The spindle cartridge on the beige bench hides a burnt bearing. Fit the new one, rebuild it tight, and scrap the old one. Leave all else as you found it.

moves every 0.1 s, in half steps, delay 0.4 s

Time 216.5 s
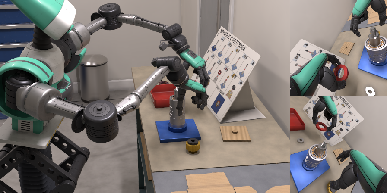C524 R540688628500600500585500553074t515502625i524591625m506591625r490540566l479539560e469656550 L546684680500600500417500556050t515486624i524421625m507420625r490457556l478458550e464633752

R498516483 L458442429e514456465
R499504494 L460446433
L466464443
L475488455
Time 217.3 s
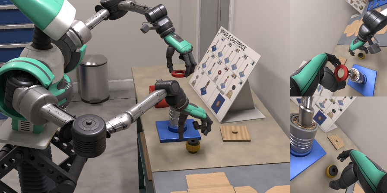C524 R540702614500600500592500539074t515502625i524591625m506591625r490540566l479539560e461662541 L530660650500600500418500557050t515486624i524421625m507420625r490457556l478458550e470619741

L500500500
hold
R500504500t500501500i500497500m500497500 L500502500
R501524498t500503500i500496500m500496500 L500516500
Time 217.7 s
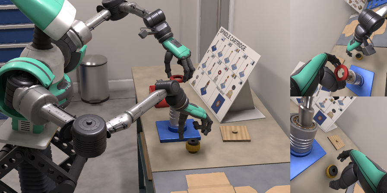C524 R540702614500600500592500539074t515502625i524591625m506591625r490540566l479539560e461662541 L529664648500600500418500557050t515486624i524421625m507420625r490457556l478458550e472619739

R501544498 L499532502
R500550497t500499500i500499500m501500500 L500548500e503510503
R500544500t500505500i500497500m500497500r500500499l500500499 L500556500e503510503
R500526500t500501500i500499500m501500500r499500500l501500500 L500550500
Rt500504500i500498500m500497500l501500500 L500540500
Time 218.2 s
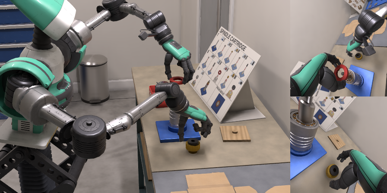C524 R541705614500600500592500539070t515504625i524588625m506588625r490540566l479539560e461663541 L529666648500600500418500557050t515486624i524421625m507420625r490457556l478458550e472620739

Rt500500499i500501500m500501500r500500501l500500501 L499532502
R498498499 L499522502
Rt500499500 L500510500
hold
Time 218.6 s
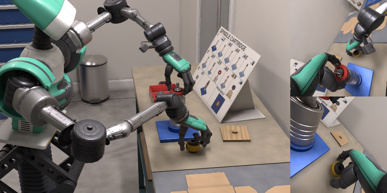C524 R541713614499600500592500539065t515506625i524586625m506587625r490540565l479539559e460667541 L529677648500600500418500557050t515486624i524421625m507420625r490457556l478458550e473623740

L498502499
hold
Rt500503500i500497500m500497500 Lt501484497i499508499m500508498
Rt500508500i500492500m500492500 Lt500495500i500503500m500503500
Rt500511500i500488500m500488500 L500500500t500501500i500499500m500499500
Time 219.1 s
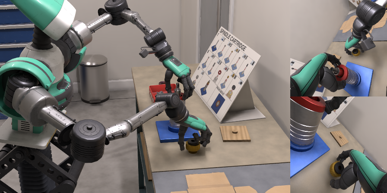C524 R540713613500600500592500539066t515506624i524587625m506587625r490540566l479539560e460667541 L529681648500600500418500557050t515486624i524421625m507420625r490457556l478458550e473624740

Rt500511500i500488500m500488500 Lt500501500
Rt500510500i500489500m500488500 Lt500501500i500498500m500498500
Rt500498500i499500500m500498500 Lt500502500i500497500m500498500
Rt500506499i499497499m500498499r500501499l500500499 Lt500506500i500494500m500494500r500501501l500501501
Rt501515497i499494498m500496497r500500497l501500497 Lt501510500i500490500m500490500r500501502l501503503
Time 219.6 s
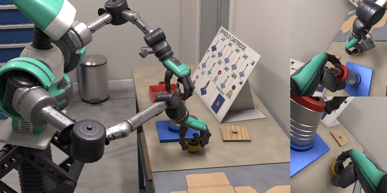C524 R540713613500600500592500539048t515515625i524578626m506578625r490540566l479539560e460667541 L529681648500600500418500557053t514488624i524420625m507419625r490457556l478458550e473624740

Rt502522496i499491498m500492497 Li500492500m500492500r500502506l500501504
Ri499491498r500500497 Lt501505500r500501504l500501503
Rt501521496i499488498m500490498r500500497l501500497 Lt500501500r500503504l500500506
R500496500t501520496r500500497 L500498503r500501505
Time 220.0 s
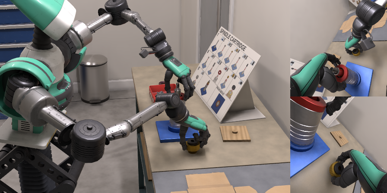C524 R541713613500600500592500539044t515515625i523575625m506574625r490540566l478539560e460667541 L529682648500600500418500557062t514492624i524415626m507415625r490457556l478459551e473625740

R500478500r500500497 L512490517
R500456500r500500497l500500498 L523482535r500499503
R499434502500498500500 L531476550
R499418502500494500500r500501497l500500498 L535476558r500500501e481504523
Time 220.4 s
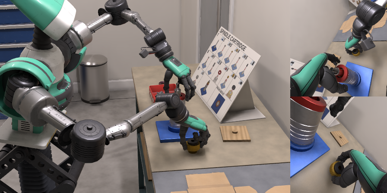C524 R541713613500600500592500539042t515517624i524575625m506574625r490540562l479539556e460667541 L529681648500600500418500557074t515498624i524409626m507409625r490460562l478461557e473625740

R499402502500490500500 L523496553500496500500e482506521
R499398502500490500500 L505520544501492498500e481514526
R498396509500490500500r499501499l500501499 L488546542501488498500e480522527
R495400519500490500500 L480566549500484500500e473530535
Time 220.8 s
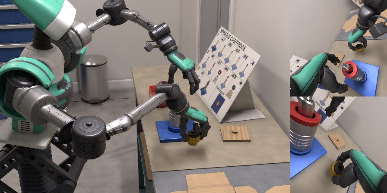C524 R541702613500600500592500540042t515517624i524574625m506574625r491540559l479539553e461663541 L535678656500600500418500557074t515498624i524409626m507409625r490460565l478461559e471626743

R489408535500490500500e522468526 L476578553500480500500e468532536
R484414554500488500500t502521496r500502499l500501499 L474580556500480500500
R478434570500488500500 L472580555500480500500
R476444582500490500500 L476572550500482500500
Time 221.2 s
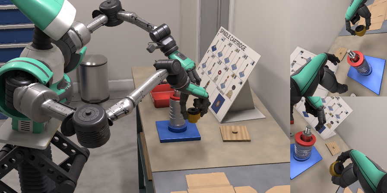C524 R540681614500600500589500546042t515517624i524574625m506574625r490541557l479540552e463655541 L535684666500600500414500551074t515498624i524409626m507409625r490460566l478461559e467629749

R475458586500490500500 L481556539502486501500
R475466583500490500500 L487538525502490501500
R479472571500492500500 L493520512
R482478556500494500500
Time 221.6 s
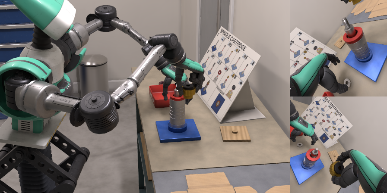C524 R536664627500600500584500554042t515517624i524574625m506574625r490543556l478541551e468648548 L529701678500600500407501537074t515498624i524409626m507409625r490460566l478461559e459636757

R488488539503496500500
R491496526503496500500
R494508516500496500500
R497516510
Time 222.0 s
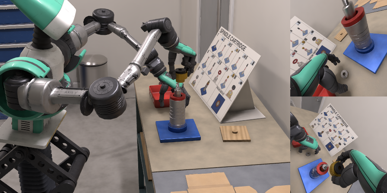C524 R531657644500600499581500559042t515517624i524574625m506574625r490543556l478541551e474642559 L527708683500600500405500532074t515498624i524409626m507409625r490460566l478461559e455641760

R498512506
hold
hold
hold
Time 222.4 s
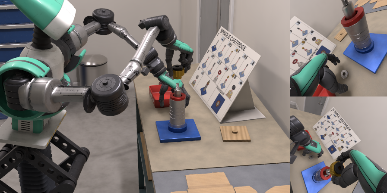C524 R529658649500600500579500561042t515517624i524574625m506574625r490543556l478541551e475642563 L527708683500600500405500532074t515498624i524409626m507409625r490460566l478461559e455641760

R501516498 Lt500494500i500505500m500506500
R503534497 Lt500489500i500511500m500511500
R503540497 Lt500488500i500511500m500512500
R500538497 Lt500498500i500501500m500501500
R497532500 Lt500491499i499503499m500504499r500500498l501500499
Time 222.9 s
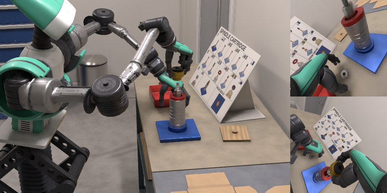C524 R529659650500600500579500561042t515517624i524574625m506574625r490543556l478541551e475642563 L527708683500600500405500532074t515498624i524409626m507409625r490460566l478461559e455641760

R499522502 Lt500498500i500503500m500502500r499500500l501500501
R500510500 Lt500496500i500504500l501500500
Lt501489499i500508500m500507499r500499498l500500498
Lt500501500i500501500m499500500r500500501l500501500
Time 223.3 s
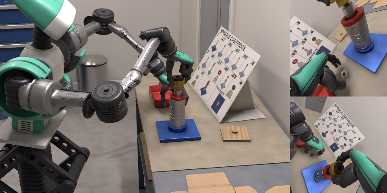C524 R530668649500600500579500561042t515517624i524574625m506574625r490543556l478541551e475646562 L527708683500600500405500532055t515488624i524417626m507418625r490460566l478461559e455641760

Lm500499500r500500501
R500500500 L500502500l500500502
R500508500 L500516500
R500518500500502500500 L500532500
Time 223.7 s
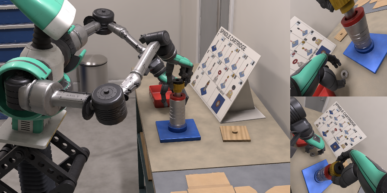C524 R530670649500600500579500561042t515517624i524574625m506574625r490543556l478541551e475648561 L527708683500600500405500532040t516479624i524424625m507424625r490460565l479460558e455641760

R498520499500516500500 L500536500
R498516499500534500500 L500530500
R497508500500558500500 L499516502
R497504500500578500500 L499504502
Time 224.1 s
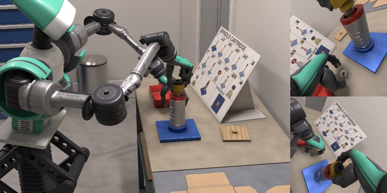C524 R530672649500600500579500561042t515517624i524574625m506574625r490543556l478541551e475648561 L527711683500600500405500532048t515485624i524422625m507422625r490460566l478461560e456641760

R499506502499586502500e518486554
R499504502497574500500 Le501496498
R499502502498514499500
R500496500500450500500
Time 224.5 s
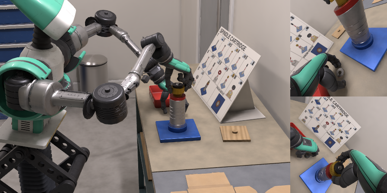C524 R530675649500600500595500532042t515517624i524574625m507574625r490543556l478541551e475648562 L527716683500600500405500532048t515485624i524422625m507422625r490460566l478461560e457643759

R498498499500420500500
R500498500500416500500
R500500500500430500500
R500502500501452498500
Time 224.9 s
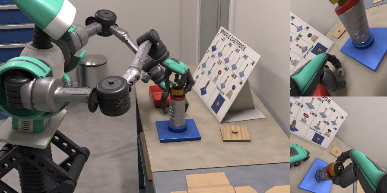C524 R530676649500600500600500505042t515517624i524574625m506574625r490543556l478541551e477645569 L527716683500600500405500532048t515485624i524422625m507422625r490460566l478461560e457642759

R499502502501476498500
R500500500502492501500
R500498500502498501500
hold
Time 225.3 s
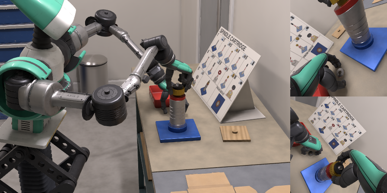C524 R530676649500600499583501556042t515517624i524574625m506574625r490543556l478541551e475649561 L527716683500600500405500532048t515485624i524422625m507422625r490460566l478461560e457642759

hold
R497506500
R497510500
R500508500
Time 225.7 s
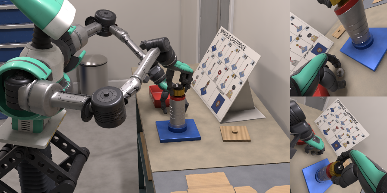C524 R530676649500600500579500562042t515517624i524574625m506574625r490543556l478541551e474650560 L527716683500600500405500532048t515485624i524422625m507422625r490460566l478461560e457642759

hold
L500500500
hold
Rt502516497i499492499m499493498 Lt500496500i500503500m500502500
Rt501505500i500497500m500497500 Lt500491500i500508500m500508500
R500500500t500499500i500501500m500501500 Lt500487500i500512500m500512500
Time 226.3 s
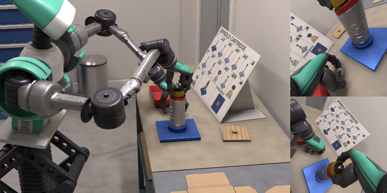C524 R530677649500600500579500562042t515517624i524574625m506574625r490543556l478541551e474650560 L527716683500600500405500532048t515485624i524422625m507422625r490460566l478461560e457642759

Rt500499500i500501500 Lt500489500i500512500m500512500
Rt500499500i500502500m500502500 Lt500490500i500510500m500511500
Rt500498500i500502500m500503500 Lt500501500i500501500m499500500
Rt500495500i500506500m500507500r500499501l500499501 Lt501492498i499503499m500502499r500500499l501500499
Rt500490500i500511500m500511500r500499502l501498503 Lt502484495i498506497m499505497r500500497l501500497
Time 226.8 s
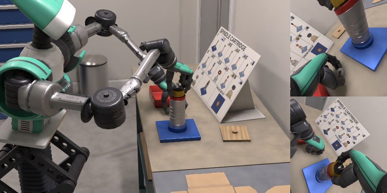C524 R530677649500600500579500562045t515515625i524575626m506574626r490543556l478541551e474650560 L527716683500600500405500532029t515475624i524431625m507431625r490460566l478461560e457642759

Rt500493500r500498506l500499505 Lt502479494i498509497m500508497
Rm500506500r500499504l500499504 Lt502481494i499510497m500508496r500500497l501500497
Lt502481494i499512497m500510496r500500497l501500497
R501498498r500498503l501500502 L500496500
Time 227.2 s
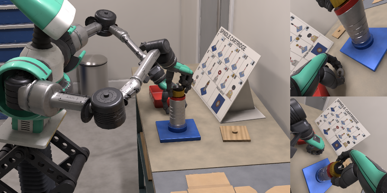C524 R530678649500600500579500562053t515512625i524580626m506580626r490542556l478541551e474650560 L527716683500600500405500532026t515474625i524434626m506433626r490460566l479461559e457642759

R511490483r500498503 L500478500r500500497l500500498
R523482467r500499503l501500502 L498460499498498499500r500499497l500500498
R533474452r500500502l500500502 L498454499498488499500
R537472443e494500485 L498454499500476500500r500499497l500499498
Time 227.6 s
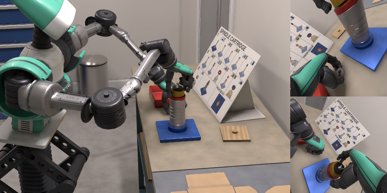C524 R530677649500600500579500562067t515506625i524587626m506587626r490541561l478539556e474650560 L527716683500600500405500532024t515473624i524434625m506434625r490460562l479461555e457642759

R519478449500504500500r500501501l500500502e491500480 L498448499502460501500e516476487
R499488457500508500500r500501501 L500440500502446501500e524468481
R478488458500512500500 L500430497500438500500r500499499l500499499e532460472
R460492451500518500500 L498426493500436500500e538456464
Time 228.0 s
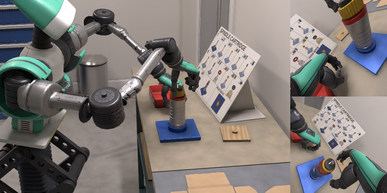C524 R536673641500600500579500562067t515506625i524587626m506587626r490539565l479539558e473649558 L527708683501600500403501526024t515473624i524434625m506434625r490459559l479461553e456641760

R446490440498524499500 L499424486500436500500e544454453
R437490429500528500500 L498428477502436501500r500499499l500499499e550450440
R434490426499530502500 L497438472502436501500e550450430
R433490424499530502500 L498448467502436501500e548454423
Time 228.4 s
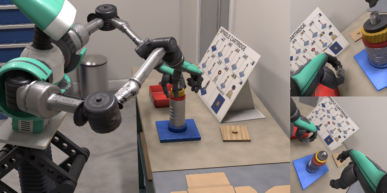C524 R534671631500600500583500556067t515506625i524587626m506587626r490540566l479539560e470649551 L527695683500600500401500485024t515473624i524434625m506434625r490459557l478459552e460635756

R432490425499530502500 L500456463502436501500e545458418
R434490426500530503500 L499462460500436500500e535450412
R437490429500528503500 L499462455500436500500e521434400
R442490436499526502500 L498458449499436502500e509430393
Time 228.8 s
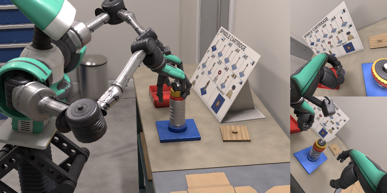C524 R521668616501600500593499537067t515506625i524587626m506587626r490540566l479539560e461649538 L527681678501600500419500441024t515473624i524434625m506434625r490458556l478458551e470625744

R453492450499520502500 L496454445499436502500e500436388
R469494466500514503500 L498456446500436500500e494450388
R486498483 L501456446500436500500e492466391
R495500496 L500458448500438500500e494484401
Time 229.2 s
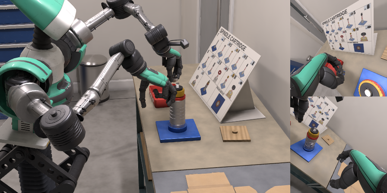C524 R509666602501600501598499518067t515506625i524587626m506587626r490540566l479539560e446647525 L527674671500600500451500413024t515473624i524434625m506434625r490458556l478458550e478614725

L500466456500446500500e499500423
L498476467497454500500e494498435
L498484477497464500500e488494446
L498490483498470499500e486494452
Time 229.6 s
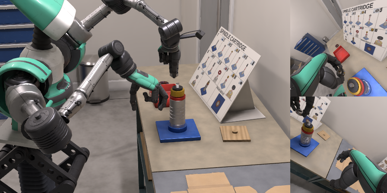C524 R502666593500600501600500507067t515506625i524587626m506587626r490540566l479539560e438647521 L527663657500600500504500400024t515473624i524434625m506434625r490458556l478458550e477603701

R500498500 L500504487500476500500e491502467
L501514493500480500500e503510481
L500512497
hold
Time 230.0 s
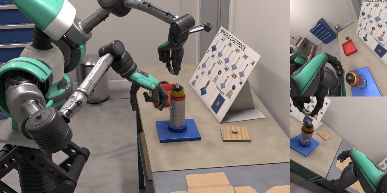C524 R502665594500600500600500507067t515506625i524587626m506587626r490540566l479539560e438647521 L526659650500600500536500407024t515473624i524434625m506434625r490458556l478458550e476602686

hold
L500498500
hold
L501500498500498500500
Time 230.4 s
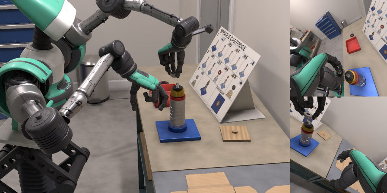C524 R502665593500600500600500507067t515506625i524587626m506587626r490540566l479539560e438647521 L526661649500600500547500412024t515473624i524434625m506434625r490458556l478458550e475603681

L507508498
L514516496
L513520497
L507518498e512514502
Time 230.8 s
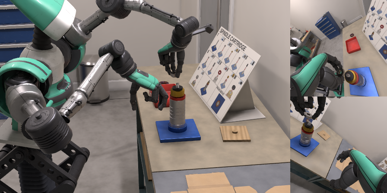C524 R502665593500600500600500507067t515506625i524587626m506587626r490540566l479539560e439647521 L526661649500600500547500412024t515473624i524434625m506434625r490458556l478458550e475603681

L504518498e512514507
L500516500e509510508
L499510502i497512496m500509497r499499500
hold
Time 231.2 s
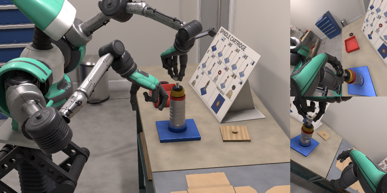C524 R502665593500600500600500507067t515506625i524587626m506587626r490540566l479539560e439647521 L529664648500600500548500412024t515473624i524434625m506434625r490458556l478458550e477606680

hold
hold
L500504500
L500510500e506508505
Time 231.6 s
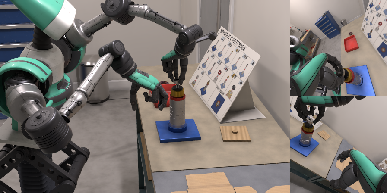C524 R502665594500600500600500507067t515506625i524587626m506587626r490540566l479539560e438647521 L529667648500600500547500412024t515473624i524434625m506434625r490457556l478458550e479608681

Le508508506
hold
hold
L500500500
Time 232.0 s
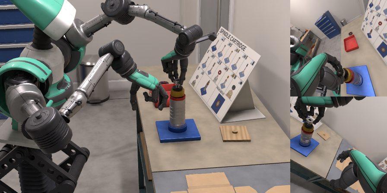C524 R502665593500600500600500507067t515506625i524587626m506587626r490540566l479539560e438646521 L529668648500600500547500412024t515473624i523434625m506434625r490457556l478458550e479608681

L500500500500508500500
L500500500500548500500
L502500501500590500500e477458533
L500500503501610498500
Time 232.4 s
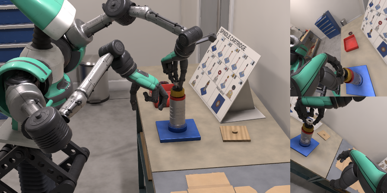C524 R502665594500600500600500507067t515506625i524587626m506587626r490540566l479539560e438646521 L529669648500600500547500412024t515473624i523434625m506434625r490457556l478458550e480609682

L500500503501614498500e484468575
L502502501502612501500e500494597
L502502501500612500500
L502502501501612498500
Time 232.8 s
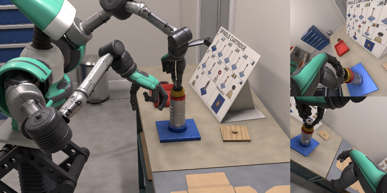C524 R502665593500600500600500507067t515506625i524587626m506587626r490540566l479539560e438646521 L529669648500600500504500400024t515473624i523435625m506435625r490457556l478458550e478604685

L502502501501612498500t501479494i499510497
L502502501500612500500e481526610
L502502501500614500500
L500504500500612500500e484550594
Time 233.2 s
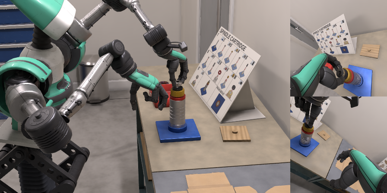C524 R502665594500600500600500507067t515506625i524587626m506587626r490540566l479539560e438646521 L529669648500600500427500432024t515474624i523435625m506435625r490457556l478458550e475601704

L499504502500608500500
L500504503500602500500
L502504501499596502500
L502504501500596503500e520574522
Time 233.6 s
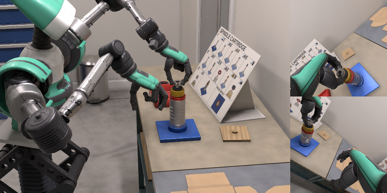C524 R502665594500600500600500507067t515506625i524587626m506587626r490540566l479539560e438646521 L529669648500600500401500511024t515474624i523435625m506435625r490457556l478458550e472606727

L502504501500596503500e537590502
L502504501500600503500
L502504501500606503500
L500504500500598503500
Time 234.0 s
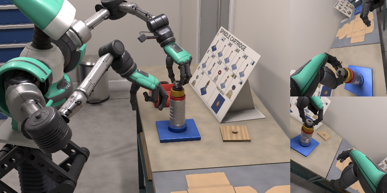C524 R502665593500600500600500507067t515506625i524587626m506587626r490540566l479539560e438646521 L529669648501600501436500577024t515473624i523434625m506435625r490457556l478458550e471619740

L500504500499558504500
hold
L499502502500502503500
hold
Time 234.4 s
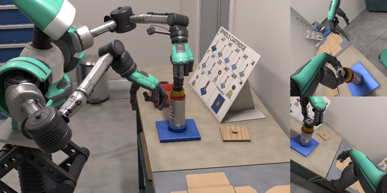C524 R502665593500600500600500507067t515506625i524587626m506587626r490540566l479539560e438646521 L529669648502600501506499600024t515473624i524434625m506435625r490457556l478458550e479633736

Lt500487497i499508498m500506498
Lt500497500i500502500m500502500
Lt500501500i500499500m500499500
Lt500501500i500498500m500499500
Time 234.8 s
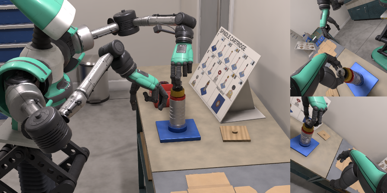C524 R502665594500600500600500507067t515506625i524587626m506587626r490540566l479539560e438646521 L529669648501600500522500597024t515473624i524434625m506434625r490457556l478458550e482635732

Lt500502500i500498500m500498500
Lt500502500i500498500m500498500
Lt500507500i500493500m500493500r500501502l500501501
L500500500m500491500r500500504l501502505
Lm500494500r500501504l500502504
Lm500498500r501503504l501502506
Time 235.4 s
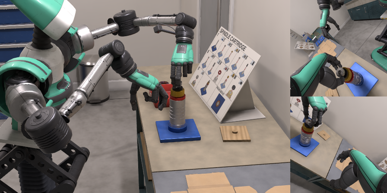C524 R502665593500600500600500507067t515506625i524587626m506587626r490540566l479539560e438646521 L529669648500600500522500597028t515475624i524432625m506432625r490457556l478458550e482635732

L500498500500486500500r500502504
L500496500500442500500m500501500r500501504l501500504
L499494502500406500500r500499503l501500502e460470555
L497494503498396499500r500500502
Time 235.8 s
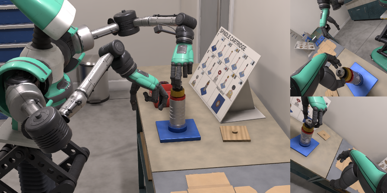C524 R502665594500600500600500507067t515506625i524587626m506587626r490540566l479539560e438646521 L529669648500600500522500597042t515481624i524425625m506424625r490457560l478460554e482635732

L497496500498398499500r500500502l500500501
L498500499498400499500
L501498498498400499500e489456491
L501498498500396500500
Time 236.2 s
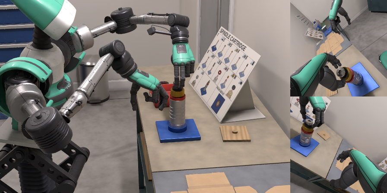C524 R502665594500600500600500507067t515506625i524587626m506587626r490540566l479539560e438646521 L529669648499600501484499599043t515482624i524425625m506425625r490459564l479461559e478633738

L500498500500390500500e514448446
L498496499501386498500
L500498500501386498500e526450407
L501498498501386498500
